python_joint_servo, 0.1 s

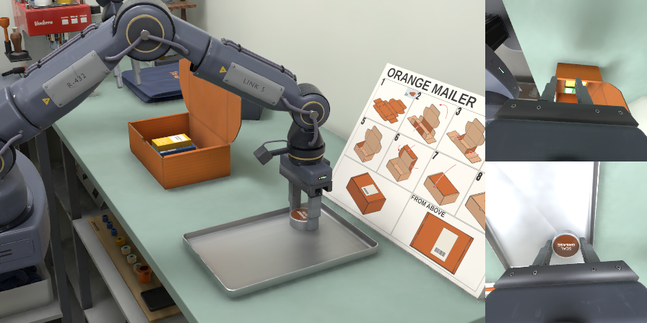R joints 4 54 -25 60 1 61 -19, 597 -379 20, 1 0 -100, 0 100 0, 53. L joints 14 21 11 99 1 61 -95, 448 200 150, 0 -42 -91, 100 0 0, 35. Torso joints 463. Base. Camera 4 -1289 625, 41 81 -41, 89 -45 0
right.servo_j([0.073, 0.946, -0.440, 1.050, 0.024, 1.070, -0.336])
right.gripper.move(0.053)
left.servo_j([0.251, 0.359, 0.188, 1.732, 0.023, 1.065, -1.657])
left.gripper.move(0.035)
torso.move(0.463)
base.move(0.000, 0.000, 0.000)

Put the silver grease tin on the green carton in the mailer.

right.servo_j([0.073, 0.947, -0.440, 1.045, 0.024, 1.077, -0.335])
right.gripper.move(0.048)
